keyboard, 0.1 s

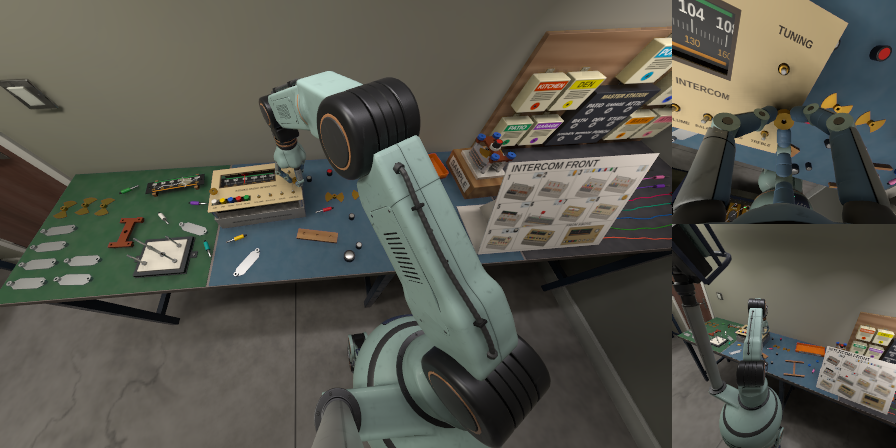R -137 584 510, 0 100 -1, 100 0 3, 18, tips 0 -17 146, 15 8 145, -15 9 145. Base. Head -5 60. Camera 713, 0 87 50, 100 0 0

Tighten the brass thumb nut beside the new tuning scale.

> s1 e12 x15 thumb 0 -4 2 index 5 2 3 middle -4 2 2
